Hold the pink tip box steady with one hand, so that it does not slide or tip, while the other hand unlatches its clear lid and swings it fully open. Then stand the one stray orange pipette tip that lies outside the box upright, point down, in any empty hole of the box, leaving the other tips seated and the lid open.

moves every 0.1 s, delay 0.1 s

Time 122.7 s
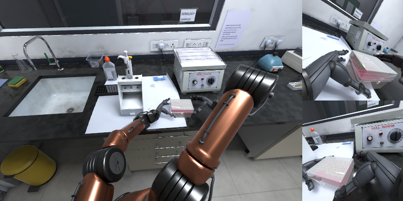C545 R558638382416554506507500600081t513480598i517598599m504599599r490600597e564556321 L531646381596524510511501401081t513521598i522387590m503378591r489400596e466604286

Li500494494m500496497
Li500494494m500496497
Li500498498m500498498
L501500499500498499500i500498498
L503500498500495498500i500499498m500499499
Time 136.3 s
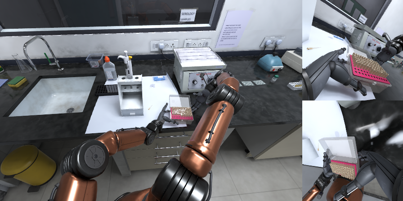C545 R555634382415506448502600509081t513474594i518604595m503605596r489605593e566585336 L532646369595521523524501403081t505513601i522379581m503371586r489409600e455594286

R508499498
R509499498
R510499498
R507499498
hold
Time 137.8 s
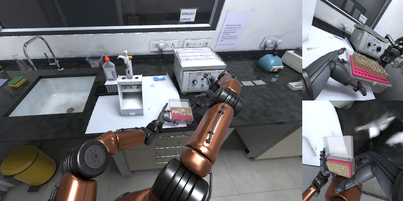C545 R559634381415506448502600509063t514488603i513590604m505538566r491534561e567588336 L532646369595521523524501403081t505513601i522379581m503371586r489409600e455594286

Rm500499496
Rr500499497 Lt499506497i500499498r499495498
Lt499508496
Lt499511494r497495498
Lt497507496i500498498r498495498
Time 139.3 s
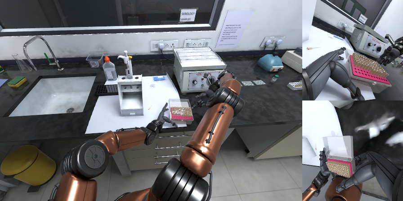C545 R559634381415506448502600509062t512489603i513590604m505537562r491533556e567588336 L532646369595521523524500403081t497523594i523377579m503371586r487391591e455594286

hold
R500499499501499500500t500506502i500494502 Lr500499500
R500494496505494500500t501510499i500488497 L496499498
R500490493510489500500t500512496 L492498497r499499500
R499488491512488500500t500512490i500488488 L490498497r499498499
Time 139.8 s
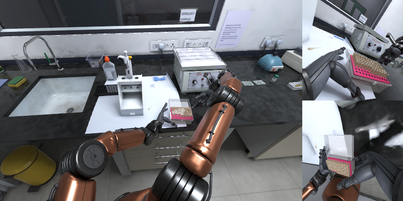C545 R560632379419511442501599517046t513499603i513578603m505537562r491533556e567583334 L530646368595521523524500403081t497522596i523377579m503371586r487389591e454593285

R498488492513488499500t500511487i500491488 L489498495
R497488493513487499500t500506498i500497499r500501499e500475489 L485494485500498503500r500498498
R496489493513487499500t500501498i500498496r500501500 L482491474499497505500r500498498
R496490493513487499500t500501499i500500499 L480490470498496506500r500498499
R495490494512487500500t499503498i500496497m500500499r500500499 L478491470497495507500r500499500
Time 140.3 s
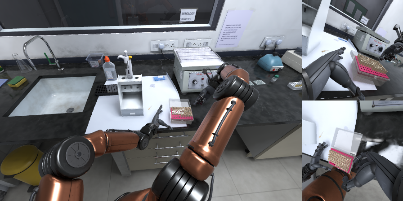C545 R559626375436528429495591540033t513508595i513569593m505537562r491534555e566569329 L521643359592527527528501404081t497522596i523377579m503371586r486386588e447581282

R494491494512487500500t500502496i500499498m500500501r500499500 L477490470497496507500
R494493494513488499500t500500501i500498499m501500500 L476490471497496507500r500498499
R493493494513488499500t500499499i500501499m500500501 L473491475497495507500e495466483
R492494495512487499500t500500498 L471491480497496507500r500498498e494470482
R491495496512487499500 L468491486498496506500e490475482
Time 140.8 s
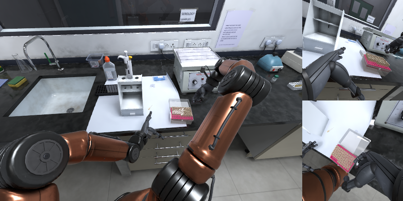C545 R556623372455546424484580558031t513509592i513568592m505537563r491533555e563558323 L507638344585541533537500407081t497522596i523377579m503371586r486383587e443562273

R489495496513487500500 L465492491498496506500
R487494497513487500500 L464492496498497505500
R486495498513488499500 L463494499498497505500
R484495499513488499500 L464495502498497505500
R484495500512487500500 L466495503498497505500
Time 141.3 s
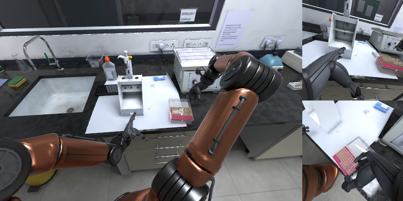C545 R549621370474565429469564570030t513510591i513569592m505537563r491533555e558548317 L487635342578550537543500410081t497522596i523377579m503371586r486383587e435553264

R483496500512487500500 L479496502
R482497501513488499500 L494498501499499501500
R482497502513488499500
R482496502512487500500
R483497502512487500500
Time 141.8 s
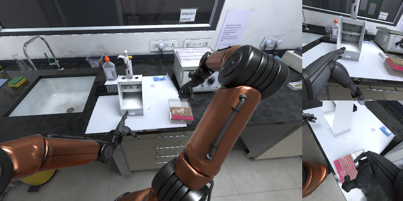C545 R540620372491581442451547574030t513510591i513569592m505537563r491533555e552540312 L481634343576553538545500411081t497522596i523377579m503371586r486383587e433552262

R483498503513488499500
R483498503513488499500
R483499503513487500500
R482501505512487500500
R481504507512487499500 Li500500499
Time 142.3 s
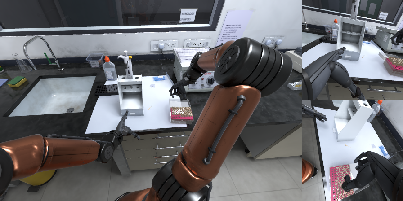C545 R530620374504593463434530569030t513510591i513569592m505537563r491533555e547536309 L481634343576553538545500411081t497522595i523377579m503371586r486383587e433552262

R479506509513487499500
R478508510513488500500 Li500499499
R477510511513487500500e506505505
R477512511513487500500
R479513511513488499500
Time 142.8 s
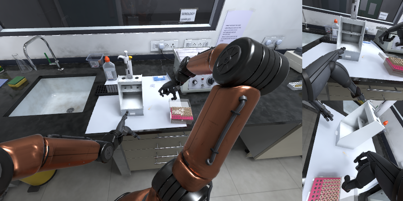C545 R518625381511599488419515556030t513510591i513569592m505537563r491533555e548537310 L481634343576553538545500411081t497522595i523377578m503371586r486383587e433552262

R479514510512487499500
R481515509512487499500
R483517507513487500500
R484517505513487500500
R487517503513488499500
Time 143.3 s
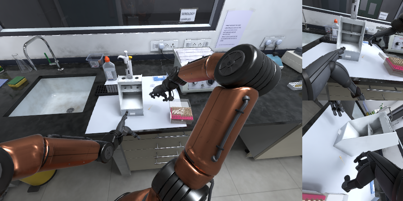C545 R508634386512598515407505537030t513510591i513569592m505537563r491533555e553543316 L481634343576553538545500411081t497522595i523376578m503371586r486383587e433552262

R488519502513488499500
R490522501512487500500
R491525499512487500500
R493524499512488500500
R496514499508493500500
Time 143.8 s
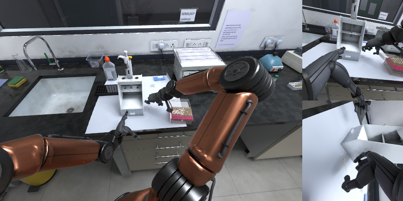C545 R502646387506592540401500514030t513510591i513569592m505537563r491533555e562555321 L481634343576553538545500411081t497522595i523376578m503371586r486383587e433552262

R498504499
R499500499
hold
R501500501
R500502503500500501500
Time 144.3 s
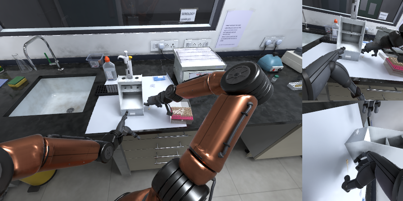C545 R502647387505591542401500513030t513510591i513569592m505537563r491533555e563556322 L481634343576553538545500411081t497522595i523376578m503371586r486383587e433552262

R499504505500500502500
R500507506
R500509506
R499508505
R499507503
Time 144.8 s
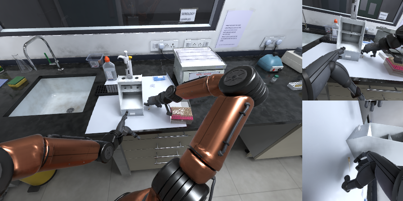C545 R502651390503591542401498513030t513510591i513569592m505537563r491533555e564560324 L481634343576553538545500411081t497522595i523376578m503371586r486383587e433552262

R500504502
hold
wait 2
R500500499
R500502499
R500503500
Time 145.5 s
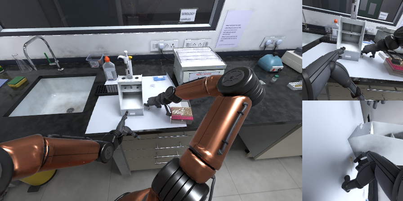C545 R502653391504591542401498513030t513510591i513569592m505537563r491533555e564562326 L481634343576553538545500411081t497522595i523376578m503371586r486383587e433552262

R500503500
R500502500
R500502500
R500499500
hold
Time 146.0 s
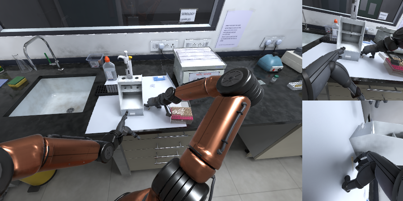C545 R502654391504591542401498513030t513510591i513569592m505537563r491533555e564563326 L481634343576553538545500411081t497522595i523376578m503371586r486383587e433552262

R500500500
hold
hold
hold
R500499496t501510500i501488500
R501499492t501512500
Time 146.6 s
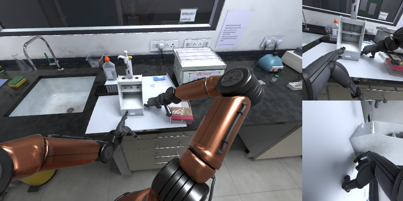C545 R502654390504591542401498513028t513511591i513567592m505537563r491533555e564562326 L481634343576553538545500411081t497522595i523376578m503371586r486383587e433552262

R501500492t501511500i501488500
R500500494500499500500t501507500
R500499496i501496500
R500500496t500503500
R499500497t500495499i501496499
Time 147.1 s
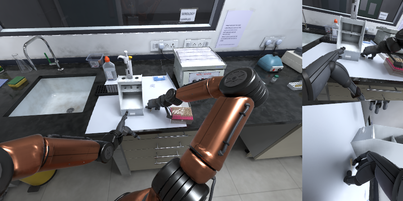C545 R502654387503591542401498512010t514524591i515555592m505537563r491533555e565562325 L481634343576553538545500411081t497522595i523376578m503371586r486383587e433552262

R499500498t500498499i501493498m500500498r500501498
R498500499t500501498i501492497m500500497r500500497
R498500499t500504499i501493498
R498500500t500502501i499504502m500500501r500500502
R498499500t501502500
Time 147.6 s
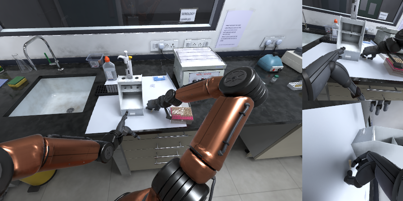C545 R501654387503591542401498512005t514525590i516547590m505537560r491533553e565561325 L481634343576553538545500411081t497522595i523376578m503371586r486383587e433552262

R497499500t500501501
Ri499504500m500500501
R499500500
hold
hold
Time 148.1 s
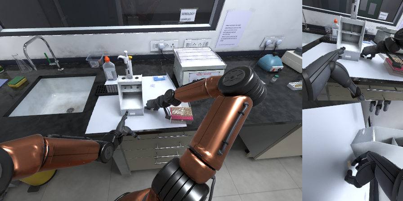C545 R500654387503591542401498512007t514526590i515554591m505537562r491534556e564561325 L481634343576553538545500411081t497522595i523376578m503371586r486383587e433552262

hold
R500500498500506500500i500499500
R501500497500512500500
R500499495500514500500t501500500
R499499494500513500500
R499500494500512500500
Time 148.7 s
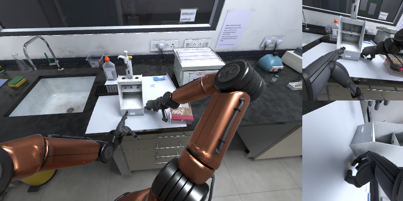C545 R500654385511591541405498531007t515526590i515553591m505537562r491534556e558555325 L481634343576553538545500411081t497522595i523376578m503371586r486383587e433552262

R499500495500510500500
R499500496500506500500
hold
hold
hold
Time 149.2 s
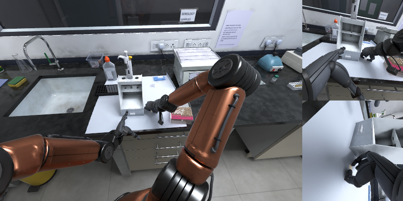C545 R500654383515591539408498540007t515526590i515553591m505537562r491534556e554552325 L481634343576553538545500411081t497522595i523376578m503371586r486383587e433552262

Rt500504500i501495500
R499501499
hold
Rt500502500i500495500
Rt500502500
Rt500502500i501495500
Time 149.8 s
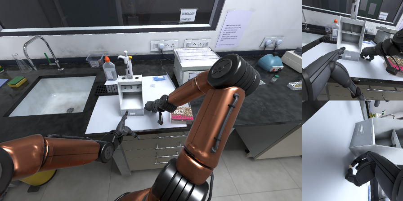C545 R500654383515591540408498540001t515530590i515549592m505537562r491534556e554552325 L481634343576553538545500411081t497522595i523376578m503371586r486383587e433552262

Rt500503500i500500499
Rt500504500i500501500
Rt500499500i500499500
Rt500501499i500496499m500500499r500500499
Rt500502498i501494498m500500497r500500497
